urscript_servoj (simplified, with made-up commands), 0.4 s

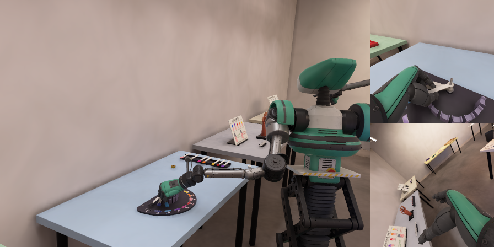R joints 10 137 33 141 -112 66 5, 478 -175 474, 85 40 -34, 38 -92 -12, 96, tips 15 -12 123, 21 106 124, 4 106 125, -13 107 122, -28 104 102. L joints -45 6 85 85 70 -35 24, -104 755 40, 50 25 -83, 32 -94 -9, 3, tips 15 -33 125, 16 -59 126, 7 -44 70, -10 -41 61, -22 -40 56. Torso joints 221. Base. Camera -1498 676 677, 98 0 -20, 0 -100 4
right: servoj([0.1773, 2.3854, 0.5751, 2.4631, -1.9550, 1.1466, 0.0919])
right: rq_move(0)
right: set_thumb([0.015, -0.012, 0.123])
right: set_index([0.021, 0.106, 0.124])
right: set_middle([0.004, 0.106, 0.125])
right: set_ring([-0.013, 0.107, 0.122])
right: set_little([-0.028, 0.104, 0.102])
left: servoj([-0.7807, 0.0970, 1.4803, 1.4824, 1.2228, -0.6177, 0.4115])
left: rq_move(246)
left: set_thumb([0.015, -0.033, 0.125])
left: set_index([0.016, -0.059, 0.126])
left: set_middle([0.007, -0.044, 0.070])
left: set_ring([-0.010, -0.041, 0.061])
left: set_little([-0.022, -0.040, 0.056])
set_torso([0.221])
set_base([0.000, 0.000, 0.0000])

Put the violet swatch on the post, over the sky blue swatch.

left: servoj([-0.7812, 0.0970, 1.4805, 1.4830, 1.2220, -0.6183, 0.4124])
left: rq_move(232)
left: set_thumb([0.015, -0.030, 0.125])
left: set_index([0.015, -0.064, 0.126])
left: set_middle([0.007, -0.044, 0.072])
left: set_ring([-0.010, -0.040, 0.064])
left: set_little([-0.022, -0.040, 0.058])
set_base([0.000, 0.000, 0.0003])
